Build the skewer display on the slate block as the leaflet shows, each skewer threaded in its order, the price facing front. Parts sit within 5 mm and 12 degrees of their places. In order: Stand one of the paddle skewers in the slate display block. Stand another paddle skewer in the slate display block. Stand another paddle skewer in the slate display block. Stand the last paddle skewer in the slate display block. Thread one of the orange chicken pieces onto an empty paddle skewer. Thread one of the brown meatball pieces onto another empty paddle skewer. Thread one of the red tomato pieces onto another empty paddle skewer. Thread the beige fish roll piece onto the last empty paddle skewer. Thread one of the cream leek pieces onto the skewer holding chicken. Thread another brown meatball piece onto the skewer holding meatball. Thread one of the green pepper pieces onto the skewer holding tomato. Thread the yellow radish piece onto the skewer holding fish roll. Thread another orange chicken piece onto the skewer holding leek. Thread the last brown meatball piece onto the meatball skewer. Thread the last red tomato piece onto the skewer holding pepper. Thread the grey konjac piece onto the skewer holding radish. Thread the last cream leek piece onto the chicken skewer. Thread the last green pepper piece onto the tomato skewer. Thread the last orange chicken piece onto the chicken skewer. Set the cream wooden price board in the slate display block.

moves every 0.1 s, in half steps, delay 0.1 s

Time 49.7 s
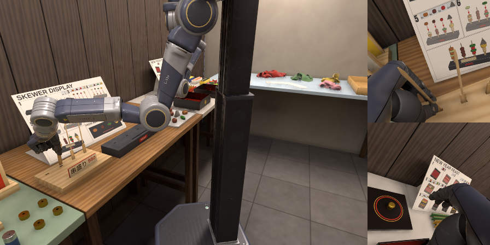C523 R491558606482594529450466580096t515488623i521606624m504606625r487607622l472604602e490564517 L383595425512595528592500460000t514463625i517450625m507456564r490459557l478459552e475558411

L562448512
L586464519501500501500
L593478532i501507497r500498499
L589488548
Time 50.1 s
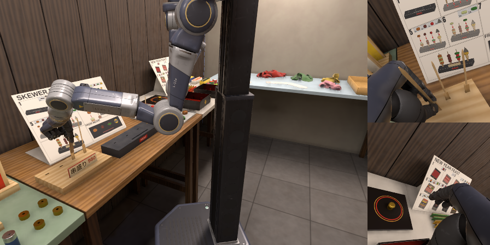C523 R491558606482594529450466580096t515488623i521606624m504606625r487607622l472604602e490564517 L399586430511595529592502460000t514463625i517450625m507455563r490458556l478459551e489562413

L579492563503500500500
L567494574
L557494584
L550496588501502501500
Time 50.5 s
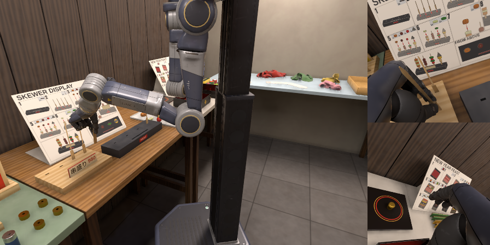C523 R491558606482594529450466580096t515488623i521606624m504606625r487607622l472604602e490564517 L412585443510595529592502461000t514463625i517450625m507455563r490457556l478458551e501564414

L546496590
L543496592501500501500
L540496592t504486495
L542498591501500501500
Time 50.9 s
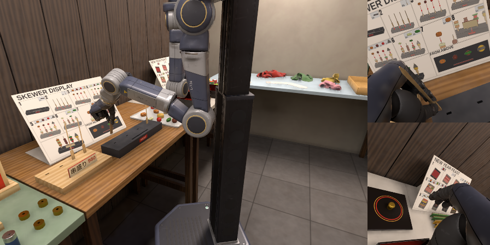C523 R491558606482594529450466580096t515488623i521606624m504606625r487607622l472604602e490564517 L423584466510595530592503460000t514463625i517450625m507455563r490457556l478458551e509564412

L543500592
L543502592501500501500
L542508591
L540516587503500503500
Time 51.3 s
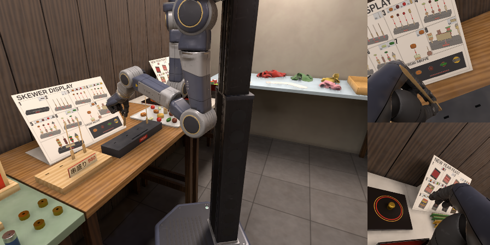C523 R491558606482594529450466580096t515488623i521606624m504606625r487607622l472604602e490564517 L432585486509595530592504460000t514463624i517450625m507455563r490457556l478458551e507564411

L535526572
L528536557
L519532537
L510524518
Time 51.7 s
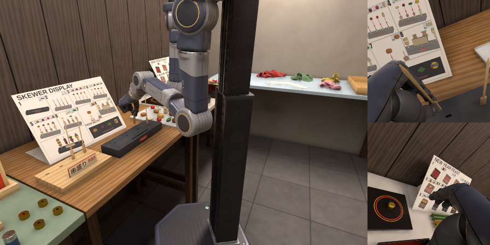C523 R491558606482594529450466580096t515488623i521606624m504606625r487607622l472604602e490564517 L438592500508595531592505460000t514463624i517450625m507455563r490457556l478458551e504564412

L506512506
L503504500t505485495i501506497
hold
hold
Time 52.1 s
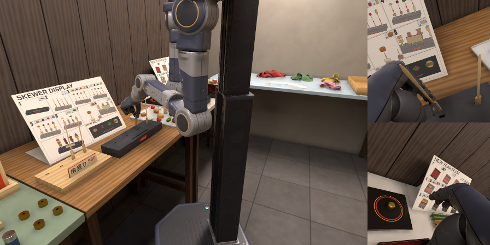C523 R491558606482594529450466580096t515488623i521606624m504606625r487607622l472604602e490564517 L439593501508595531592506460000t515463625i517449625m507455563r490457556l478458551e504564412

L500500497499498499500
L500504497497496494500
L501508499496492490500
L504510499494490489500
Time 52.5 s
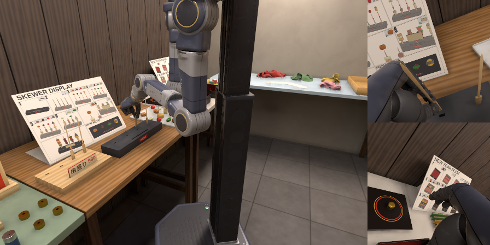C523 R491558606482594529450466580096t515488623i521606624m504606625r487607622l472604602e490564517 L439594501511595530593501463000t515463625i517449625m507455563r490457556l478458551e502564413

L504508499496492490500
L503506500496496493500
L501506499
L501508499
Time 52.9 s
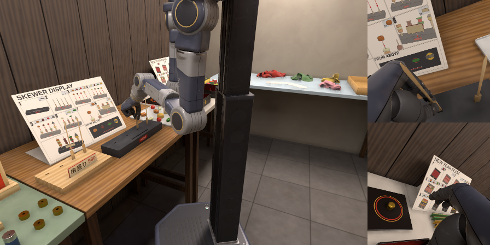C523 R491558606482594529450466580096t515488623i521606624m504606625r487607622l472604602e490564517 L439596501515595527594495467000t515463625i517449625m507455563r490457556l478458551e500564414

L501510496
L501510499
L501510499
L501508499
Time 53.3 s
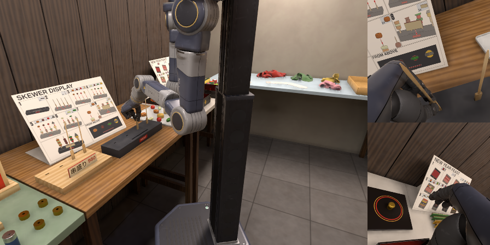C523 R491558606482594529450466580096t515488623i521606624m504606625r487607622l472604602e490564517 L439598501515595527594495467000t515463625i517449625m507455563r490457556l478458551e500564414

L501506499
L501502499
hold
hold
L501504499
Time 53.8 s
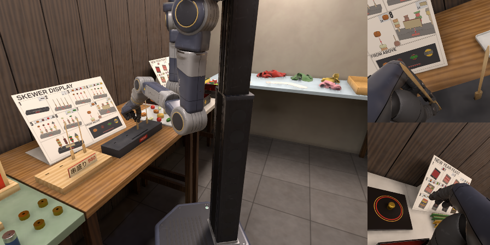C523 R491558606482594529450466580096t515488623i521606624m504606625r487607622l472604602e490564517 L439599501515595527594495467000t515463625i517449625m507455563r490457556l478458551e501564414

L501510499
L501514499
L501514499
L503514497
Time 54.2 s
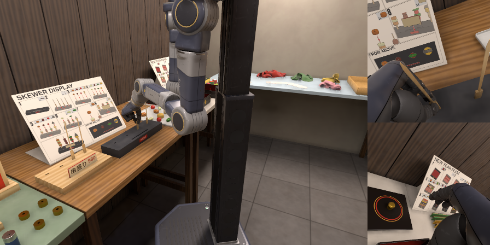C523 R491558606482594529450466580096t515488623i521606624m504606625r487607622l472604602e490564517 L439602501515595527594495467000t515463625i517449625m507455563r490457556l478458551e501564414

L503512497t504488496i501504498
Lt501496499i500501500
L501502499t500501500i500499500
Lt500502500i499498500
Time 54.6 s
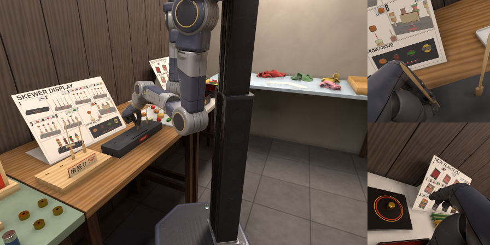C523 R491558606482594529450466580096t515488623i521606624m504606625r487607622l472604602e490564517 L439604501515595527594495467000t515463625i517448626m507455563r490457556l478458551e501564413

Lt500503500i499497501
Lt500504499i499495501
Lt501510500i499487500m500501505r500502503l500501503
Lt500507500i498486500m500501506
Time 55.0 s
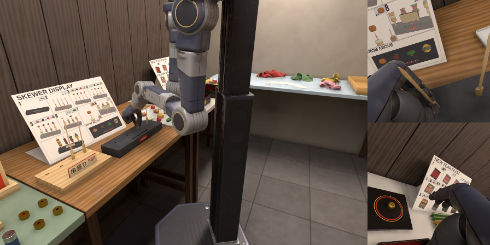C523 R491558606482594529450466580096t515488623i521606624m504606625r487607622l472604602e490564517 L439604501515595527594495467005t515470624i516444627m507455564r490457557l478459551e501564413

Lt500501500i499490500m500500506r500502506l501502506
Lt500496500i500498500m500499504r500500504l501501503
Li500502499m500500502r500500503
Li500502499m500500502r500500502l500500502
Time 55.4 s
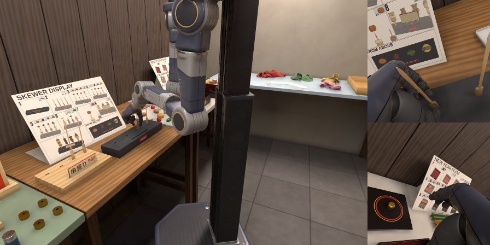C523 R491558606482594529450466580096t515488623i521606624m504606625r487607622l472604602e490564517 L439604501515595527594495467008t515470625i515437626m507456570r490459562l479461556e501564413

Lm500500502r500500502
Lr500500502
Lm500500502r500500502l500500502
L500498497
L497492489r500501501l501500501
L495484477t500503500i500497500m499501501r500501501
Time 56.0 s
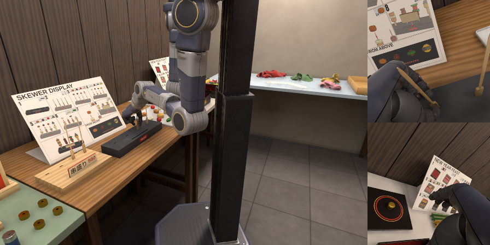C523 R491558606482594529450466580096t515488623i521606624m504606625r487607622l472604602e490564517 L439604500515595527594495467008t515469625i515437625m507456573r490459565l478461559e501564413

L492474466
L488468453
L478466438
L471468425
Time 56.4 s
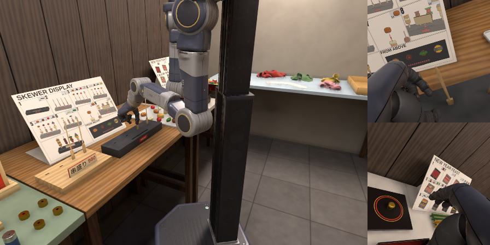C523 R491558606482594529450466580096t515488623i521606624m504606625r487607622l472604602e490564517 L435597490514595527594495467012t515472625i516435625m506456574r490460566l479461559e506564411

L464474415501502501500
L461480409
L459484406500502500500
L456486406500502500500
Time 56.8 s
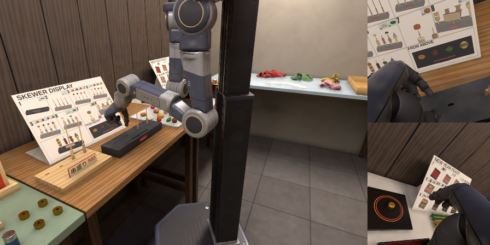C523 R491558606482594529450466580096t515488623i521606624m504606625r487607622l472604602e490564517 L427592471514595528594496466012t515472625i516434625m506456574r490460566l479461559e510564411

L456488406501502501500
L456490406500502503500
L454492408500502503500
L453492409
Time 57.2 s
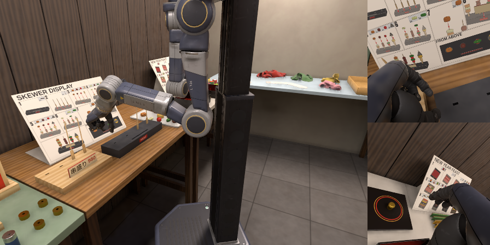C523 R491558606482594529450466580096t515488623i521606624m504606625r487607622l472604602e490564517 L416590451513595528593498464012t515472625i516434625m506456574r490460566l479461559e506564413

L449490410500502500500
L444490415499504501500
L433492426500504503500
L423496438
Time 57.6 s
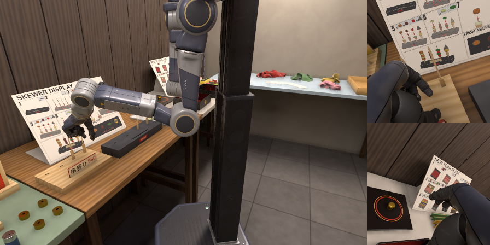C523 R491558606482594529450466580096t515488623i521606624m504606625r487607622l472604602e490564517 L403589433513595528592498462012t515472625i516434625m506456574r490460566l479461559e492563413

L416504462501502501500
L417514486500502503500
L443532508
L476548521
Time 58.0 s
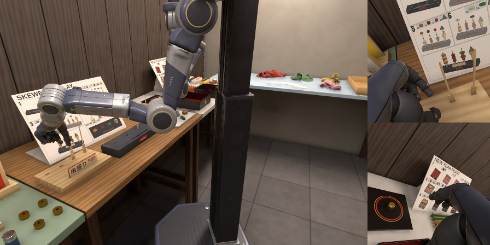C523 R491558606482594529450466580096t515488623i521606624m504606625r487607622l472604602e490564517 L386592428513595529592499461012t515472625i516434625m506456574r490460566l479461559e477559411

L497544523
L506530514
L506516506
L503506503
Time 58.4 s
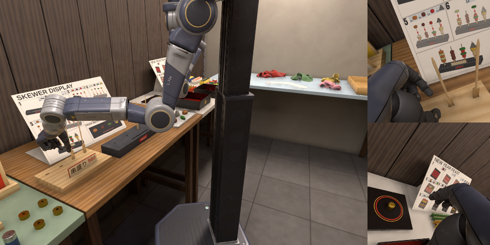C523 R491558606482594529450466580096t515488623i521606624m504606625r487607622l472604602e490564517 L386600431513595528592499461012t515472625i516434625m506456574r490460566l479461559e478559412

hold
hold
hold
hold
L506506506
